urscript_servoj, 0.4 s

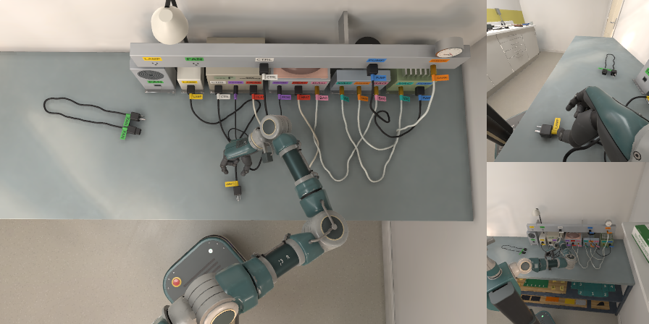R joints -40 63 34 88 120 -88 -52, 275 -422 934, -37 44 -81, 74 67 2, 24, tips 15 20 124, 15 74 125, 6 44 74, -9 40 66, -21 39 60. Torso joints 761. Base. Camera 163 -352 2125, 10 -9 -99, -67 -74 0
servoj([-0.6919, 1.1049, 0.5954, 1.5351, 2.0900, -1.5444, -0.9000])
rq_move(191)
set_thumb([0.015, 0.020, 0.124])
set_index([0.015, 0.074, 0.125])
set_middle([0.006, 0.044, 0.074])
set_ring([-0.009, 0.040, 0.066])
set_little([-0.021, 0.039, 0.060])
set_torso([0.761])
set_base([0.000, 0.000, 0.0000])

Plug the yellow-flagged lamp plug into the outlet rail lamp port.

servoj([-0.5758, 1.1786, 0.3996, 1.4377, 2.0984, -1.5803, -1.0278])
rq_move(193)
set_index([0.015, 0.073, 0.125])
set_little([-0.022, 0.039, 0.059])
set_base([0.000, 0.000, 0.0002])
